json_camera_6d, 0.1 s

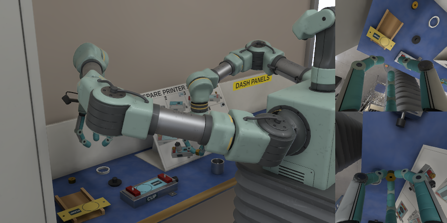R 109 137 1415, 1 95 32, -42 -29 86, 18, tips 0 -18 145, 14 8 145, -14 8 145. L -207 83 1167, 0 95 32, -17 -31 93, 37, tips 0 26 146, 23 -13 146, -23 -13 147. Base. Camera 672, -1 -95 -32
{"right": {"position": [0.109, 0.137, 1.415], "rotation": [-0.907, 0.148, -0.394, -0.420, -0.289, 0.860], "gripper": 0.018, "thumb": [0.000, -0.018, 0.145], "index": [0.014, 0.008, 0.145], "middle": [-0.014, 0.008, 0.145]}, "left": {"position": [-0.207, 0.083, 1.167], "rotation": [-0.985, 0.060, -0.162, -0.173, -0.314, 0.933], "gripper": 0.037, "thumb": [0.000, 0.026, 0.146], "index": [0.023, -0.013, 0.146], "middle": [-0.023, -0.013, 0.147]}, "base": [0.000, 0.000, 0.000]}

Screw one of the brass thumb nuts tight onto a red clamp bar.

{"right": {"position": [0.040, 0.157, 1.354], "rotation": [-0.700, 0.234, -0.675, -0.714, -0.220, 0.664], "gripper": 0.003, "thumb": [0.000, -0.007, 0.141], "index": [0.001, 0.000, 0.138], "middle": [-0.002, 0.002, 0.139]}, "left": {"position": [-0.207, 0.083, 1.167], "rotation": [-0.985, 0.059, -0.162, -0.173, -0.314, 0.933], "gripper": 0.038, "thumb": [0.000, 0.027, 0.146], "index": [0.023, -0.013, 0.147], "middle": [-0.023, -0.013, 0.147]}, "base": [0.000, 0.000, 0.000]}
